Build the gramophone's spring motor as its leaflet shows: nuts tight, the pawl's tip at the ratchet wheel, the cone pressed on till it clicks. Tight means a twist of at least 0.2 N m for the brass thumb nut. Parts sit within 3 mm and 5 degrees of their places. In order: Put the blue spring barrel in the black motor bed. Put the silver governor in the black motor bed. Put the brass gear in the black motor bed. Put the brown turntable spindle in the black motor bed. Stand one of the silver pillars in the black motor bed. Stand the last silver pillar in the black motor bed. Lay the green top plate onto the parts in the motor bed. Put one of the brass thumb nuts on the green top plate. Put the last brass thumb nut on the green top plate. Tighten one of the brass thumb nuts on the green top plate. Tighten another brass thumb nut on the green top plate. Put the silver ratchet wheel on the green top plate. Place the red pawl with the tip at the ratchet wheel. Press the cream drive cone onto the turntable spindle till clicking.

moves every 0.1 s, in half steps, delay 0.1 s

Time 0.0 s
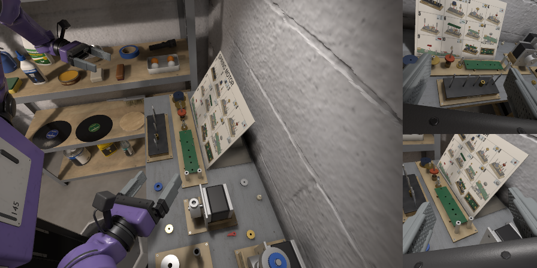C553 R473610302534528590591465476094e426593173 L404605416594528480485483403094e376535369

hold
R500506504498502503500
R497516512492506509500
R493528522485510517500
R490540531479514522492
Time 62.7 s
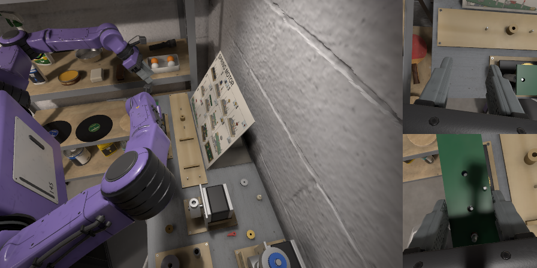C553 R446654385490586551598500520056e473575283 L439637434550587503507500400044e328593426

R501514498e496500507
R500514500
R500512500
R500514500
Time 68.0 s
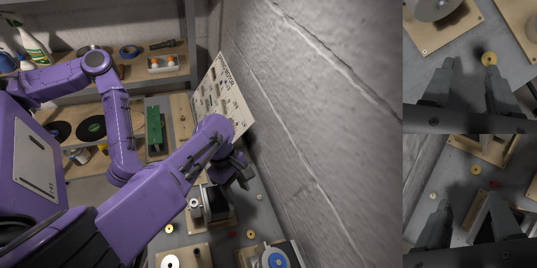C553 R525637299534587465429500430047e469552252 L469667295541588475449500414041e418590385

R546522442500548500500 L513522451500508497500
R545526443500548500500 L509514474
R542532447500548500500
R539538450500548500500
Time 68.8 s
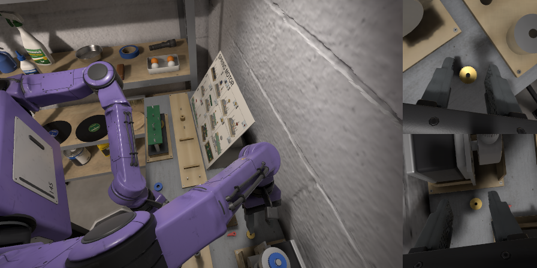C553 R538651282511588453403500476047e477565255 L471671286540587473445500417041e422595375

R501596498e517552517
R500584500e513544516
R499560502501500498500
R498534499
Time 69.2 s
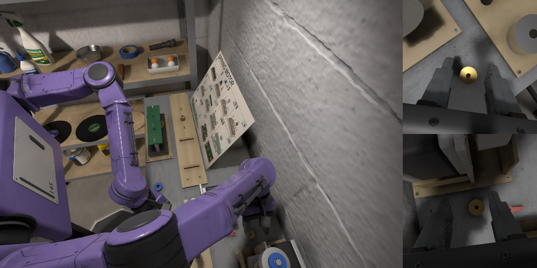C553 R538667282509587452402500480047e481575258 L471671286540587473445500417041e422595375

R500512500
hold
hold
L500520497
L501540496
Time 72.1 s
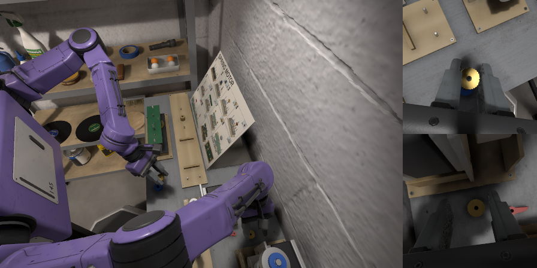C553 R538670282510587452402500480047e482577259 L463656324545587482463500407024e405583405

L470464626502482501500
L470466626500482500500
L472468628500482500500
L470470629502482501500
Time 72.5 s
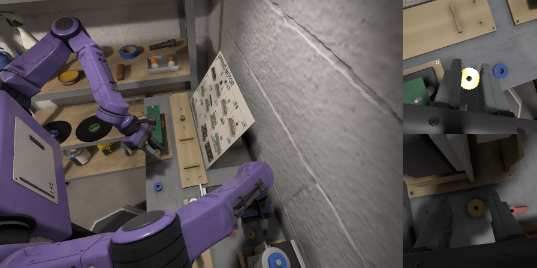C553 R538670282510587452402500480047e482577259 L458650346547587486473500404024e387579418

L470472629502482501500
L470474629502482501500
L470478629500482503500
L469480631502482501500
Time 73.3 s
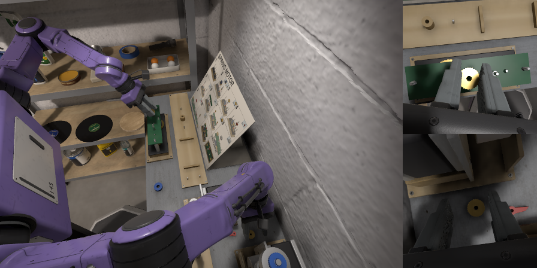C553 R538670282510587452402500480047e482577259 L448642390549587496493500400024e348584428

L475520604502486501500
L481532578502488501500
L487540549502490501500
L494532523
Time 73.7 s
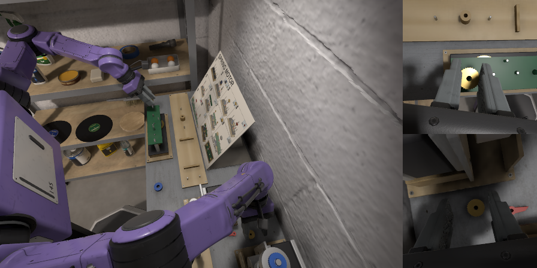C553 R538670282510587452402500480047e482577259 L444646406548588500501500400024e337589428

hold
hold
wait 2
L500502500
L502506501498500499500
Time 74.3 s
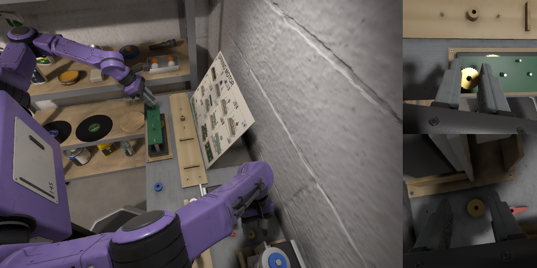C553 R538670282510587452402500480047e482577259 L443649408548588502503500400024e336590428

L503508500
L503510500
L500512500
L500512500
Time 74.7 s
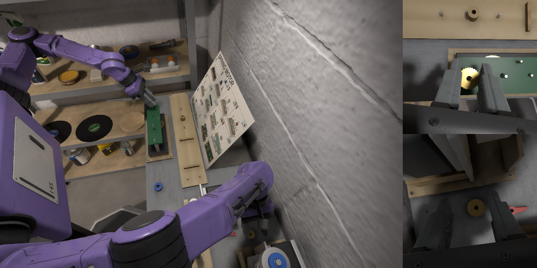C553 R538670282510587452402500480047e482577259 L444650408548587501503500400024e336591428

L500512500
L500512500
L500512500
L498512499
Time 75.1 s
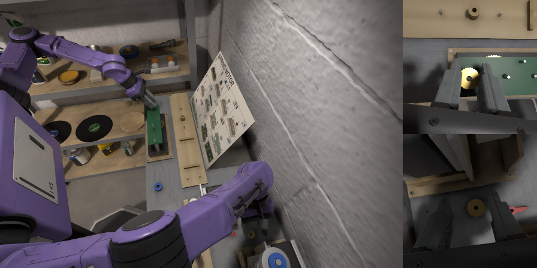C553 R538670282510587452402500480047e482577259 L444653408548588501503500400024e337591428

L498508499
hold
L500502500
hold
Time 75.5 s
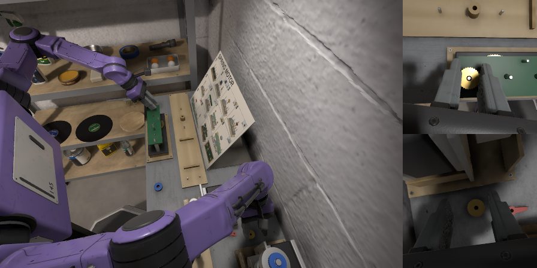C553 R538670282510587452402500480047e482577259 L443654408548588501503500400024e337591428

hold
R500520500 L500500500500500500511
R503540500
R501550498 L499500502501500506500
R501544498 L499500502500498513500
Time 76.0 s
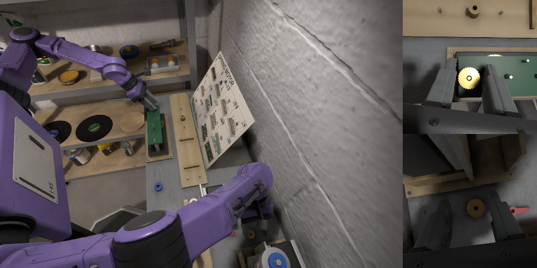C553 R538673282510587452402500480047e482579259 L443654408548587501503500400035e337591428

R500528500 L497498500500496521500
R500514500500498500472 L496498499498496527500e543480505
L496498499499494533500
L493502499498494537500
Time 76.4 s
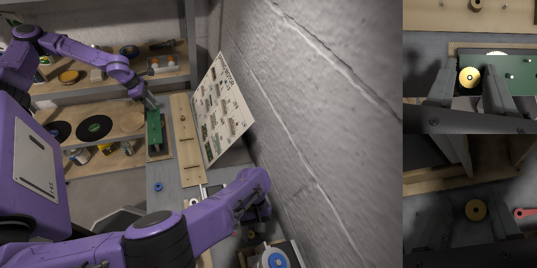C553 R538679281510587452402500480030e483583260 L443654408539592502505500400035e342589429

L494502501498494540500
R500498500 L496502499498494540500
R500484500 L496502499497494534500
R500464500 L496502499498494530500
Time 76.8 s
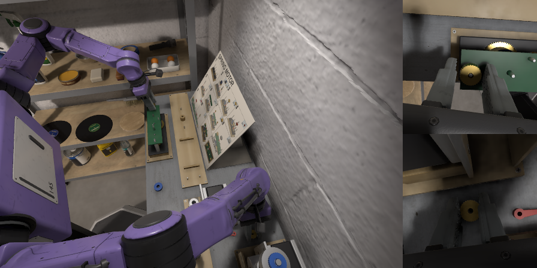C553 R538679281510587452402500480024e483583260 L442655408518598501508500400035e353584428

R499436502 L496502499499496523500
R499412502 L496502499499498517500
R498392499 L497502500499498510500
R498382499
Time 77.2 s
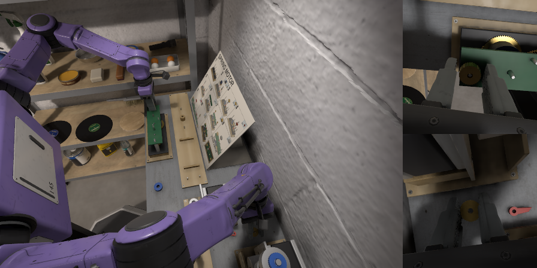C553 R538670282510587452402501479024e482577259 L441655408502600501511500401035e361581427

R498386499
R497398500
R493422505500494500500
R486444514500486500500
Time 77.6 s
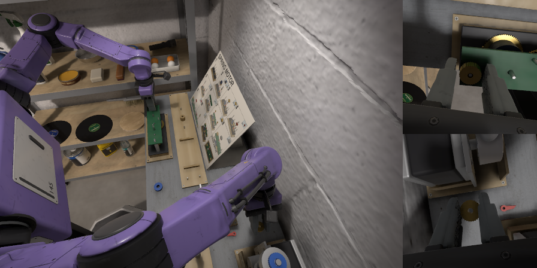C553 R538651281510587453402501480024e478566255 L441655408500600500512500401035e362580427

R473464527500474500500
R460476539499466502500
R451482550499458502500e476462498
R445486553500454500500
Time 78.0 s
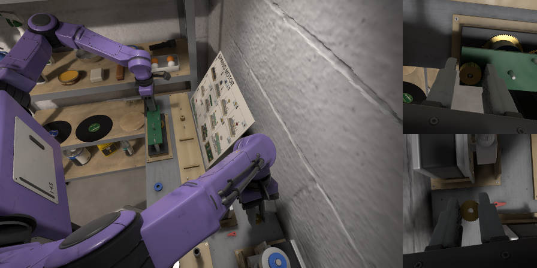C553 R534643285516587454405501467024e475560253 L441655408500600500512500401035e362580427

R443490556500452500500
R441492558502452501500
R441494558502454501500
R441496558500454500500
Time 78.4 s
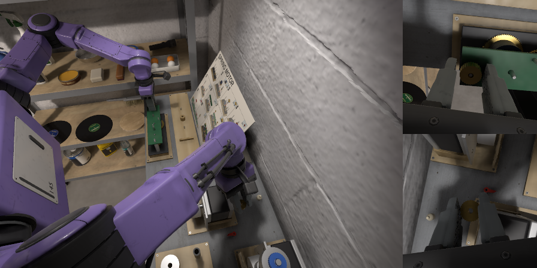C553 R525641295528587460418500442024e471554253 L441655408500600500512500401035e362580427

R441496558500454500500
R441496558500452500500
R439496558500452500500
R439498558500452500500
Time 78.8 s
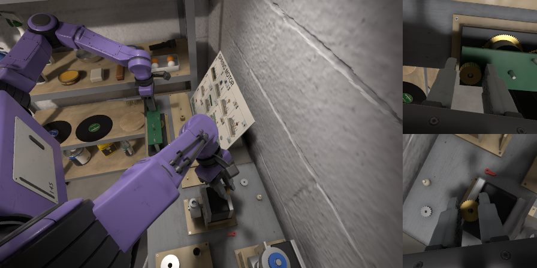C553 R515640305538587469437500422024e468551253 L441655408500600500512500401035e362580427

R440500559500452500500
R440500559502452501500
R440500559502452501500
R439500558502452501500e488488514
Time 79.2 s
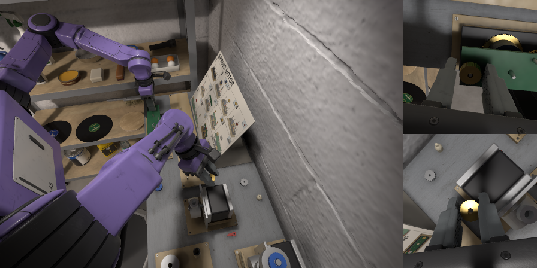C553 R504640315545587481462500407024e466549254 L441655408500600500512500401035e362580427

R438500558500454500500e487490518
R437500560500452500500e489492519
R437502560500452500500
R437502560500452500500
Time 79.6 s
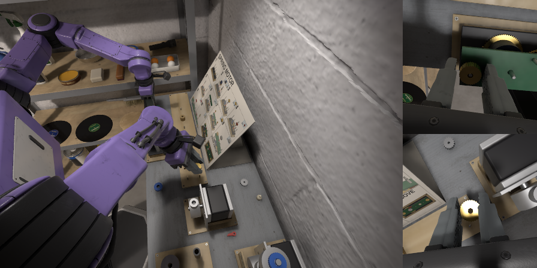C553 R494640325549587495489500401024e464547257 L441655408500600500512500401035e362580427

R437504560502452501500
R436504558502452501500
R434504560500452500500
R434504560500452500500
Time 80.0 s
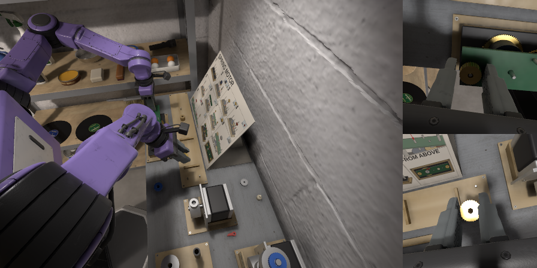C553 R483641335548587509518500402024e464547261 L441655408500600500512500401035e362580427

R434506560500454500500
R436508558502452501500
R436508558502452501500
R434508557502452501500
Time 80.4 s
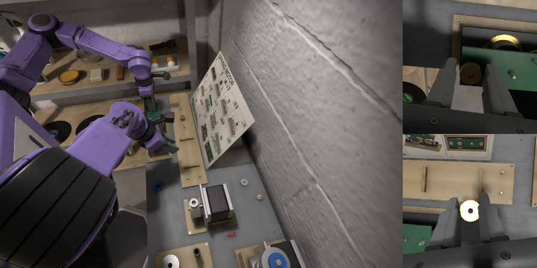C553 R472642346544587521545500411024e463548265 L441655408500600500512500401035e362580427

R434510557500452500500e496508533
R434512557500452500500
R440518554500456500500
R445520548502460501500
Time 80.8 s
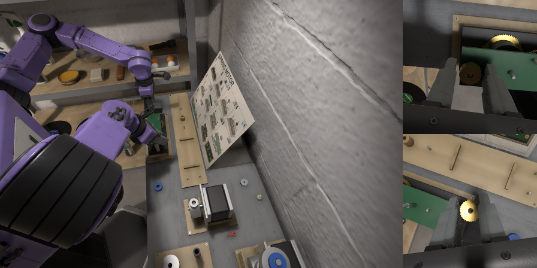C553 R460644356536587533568499427024e463550271 L441655408500600500512500401035e362580427

R459524534502468501500
R474526522502476501500
R485518511
R493510505500494500500
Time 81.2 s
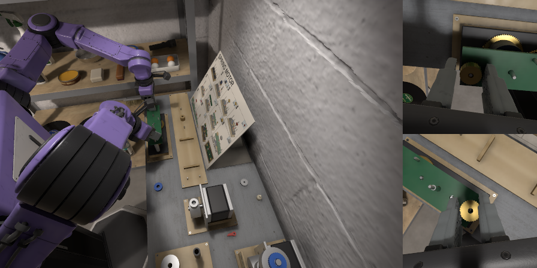C553 R453648363528587540582500442024e464553276 L441655408500600500512500401035e362580427

hold
hold
hold
R501502498
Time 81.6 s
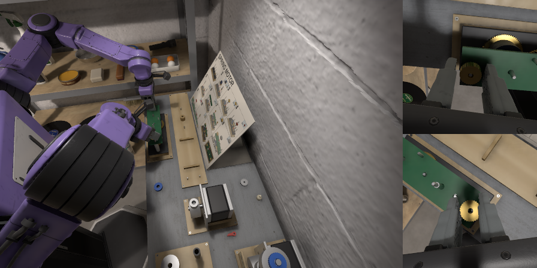C553 R452649363527587540583500445024e464554277 L441655408500600500512500401035e362580427

R500506497
R500510497
R500512497
R500512500
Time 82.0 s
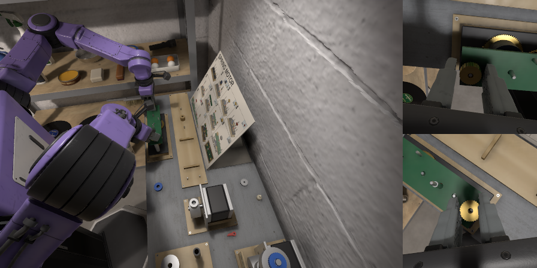C553 R452650363527587540583500445024e464554277 L441655408500600500512500401035e362580427

R500512500
R500512500
R500512500
R500512500
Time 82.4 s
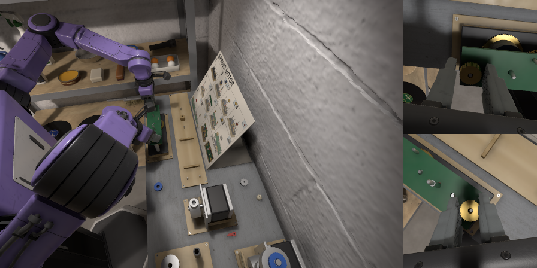C553 R452652363527587540583500445024e464555278 L441655408500600500512500401035e362580427

R498512499
hold
R498506499
hold
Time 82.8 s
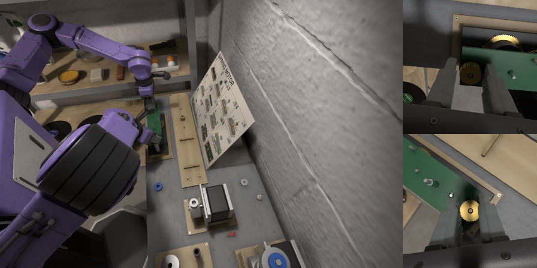C553 R452654363527587541583500444024e464556279 L441655408500600500512500401035e362580427

hold
R500500500
hold
hold
hold
R500500500500500500511
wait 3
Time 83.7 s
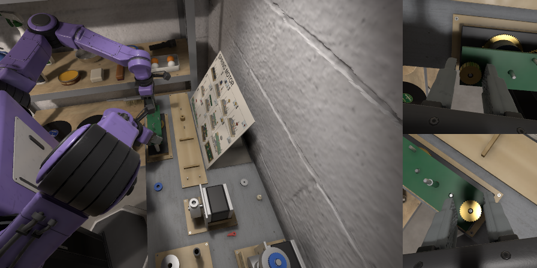C553 R452654363527587540583500445035e464556279 L441655408500600500512500401035e362580427

hold
R498500499496500502500
R498502499491502508500
R500502497484502513500
R500500497479504516500
R498500496472504518500
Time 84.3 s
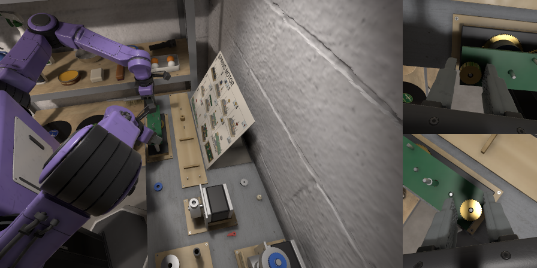C553 R452654363524590536583500444035e465557279 L441655408500600500512500401035e362580427

R498502496469506521500
R495502496468506523500
R495502496470506524500
R495504496472506521500
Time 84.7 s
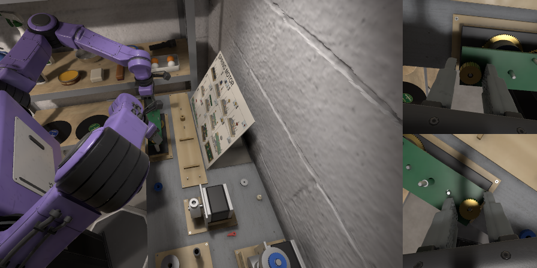C553 R451654362514597519581500441035e466560281 L441655408500600500512500401035e362580427

R495504496476504519500
R497504497480504515500
R497502497485502511500 L498498499499498502500
R498502499491480508500 L498500499499482502500
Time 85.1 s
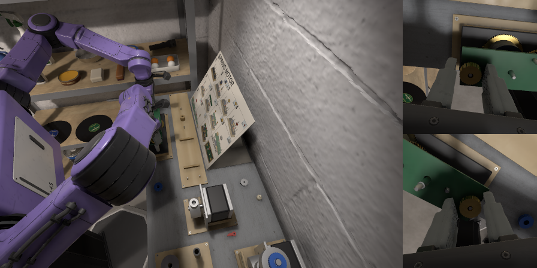C553 R451655362503600504579500439035e467565285 L441655408500600500512500401035e362580427

R500502500495450503500 L500500500500458500500
R501500498499414502500 L500500500500428500500
R501500498500388500500 L500500500500406500500
R500500500501370498500e501502498 L498500499500392500500
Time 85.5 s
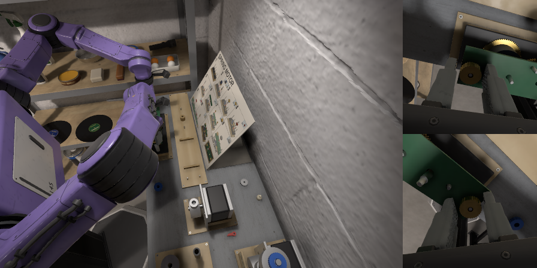C553 R451655362500600500591500460035e467567286 L441655408500600500532500405035e362581427

R500500500501362498500 L500500500500386500500
R500500500500360500500 L500500500500384500500
R500498500500360500500 L500500500500384500500
R500500500500360500500 L500500500500384500500
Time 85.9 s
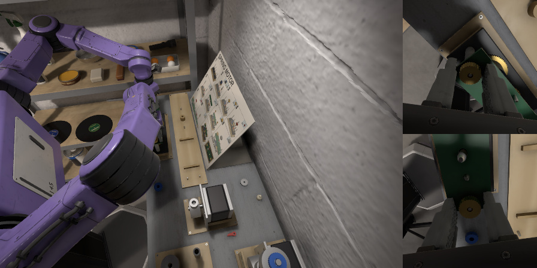C553 R451655361500600500593500536035e468567286 L441655408500600500583500444035e361582427

R500500500500360500500 L501500498500384500500
R501500498500360500500e503502500 L500500500500384500500
R500500500500360500500 L500500500500384500500
R500500500500360500500 L500498500500386500500
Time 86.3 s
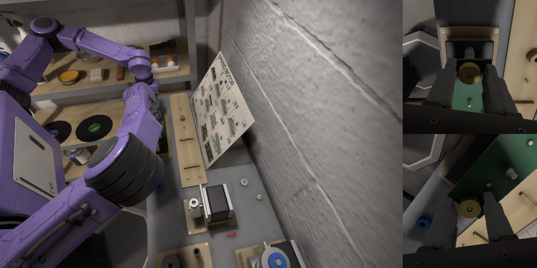C553 R451655361500600500536500593035e469569286 L441655408500600500599500510035e361583428

R498500499500360500500 L498500499500386500500
R500500500500360500500 L498500499500384500500
R500500500500362500500 L500500500500384500500
R500500500500376500500 L500500500500396500500e502512501
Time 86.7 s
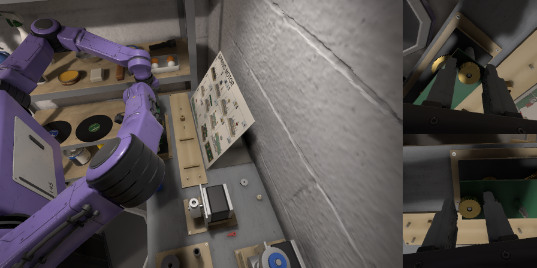C553 R451655361500600500455500589035e469570285 L441655408500600500571500571035e361585428

R500500500500396500500 L500500500500412500500
R500500500500430500500 L500500500500442500500
hold
R500500500500486500500
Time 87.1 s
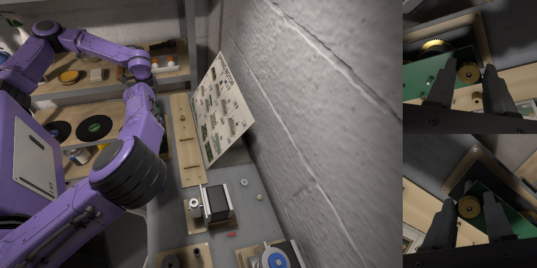C553 R451655362500600500410500544035e470570285 L441655408500600500524500597035e361586428

R498500499500496500480 L501498498500498500480
hold
R498500499
hold
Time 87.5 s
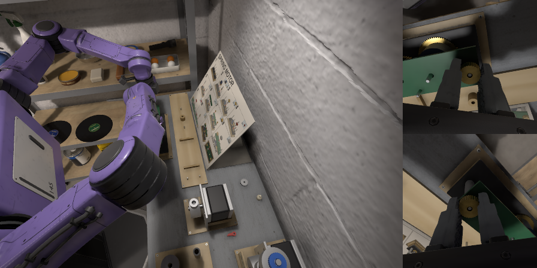C553 R451655362500600500408500539024e470571285 L441655408500600500519500598024e361586428

R498500499500502500500
R498500499500514500500 L502500501500512500500
R498500499500530500500e496494502 L502500501500528500500
R498500499500550500500 L502500501500550500500
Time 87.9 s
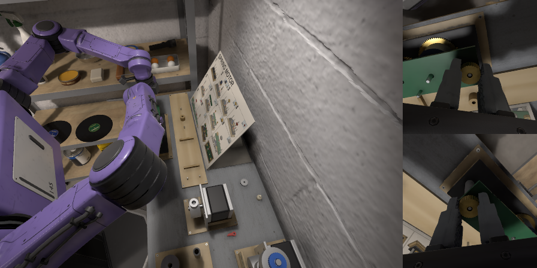C553 R451655362500600500409500542024e470571285 L441655408500600500523500597024e361586428

R498500499500568500500 L502500501500570500500
R498500499499592502500 L502500501500594500500
R498500499499616502500 L502500501500616500500
R498500499499632502500 L502500501500632500500
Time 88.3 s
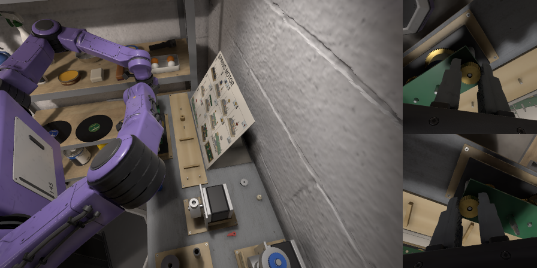C553 R451655361500600500435500576024e470570285 L441655408500600500561500579024e361585428

R498500499500638500500e496492502 L502500501500640500500
R498500499500640500500 L500500500500642500500
R497500500499642502500 L500500500500642500500
R497500500499642502500 L500500500500640500500e501496498
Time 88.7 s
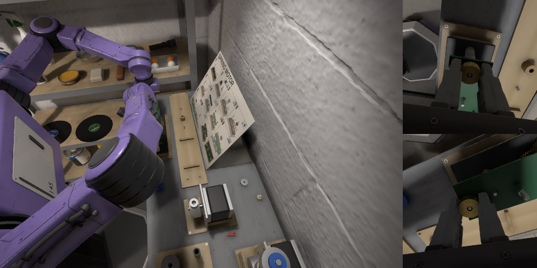C553 R451655361500600500510500599024e469569286 L441655408500600500600500510024e361583428

R497500500500642500500 L500500500500640500500
R499500502500640500500e493492502 L500500500500640500500
R499500502500640500500 L500500500500640500500
R499500502500642500500 L500500500500640500500
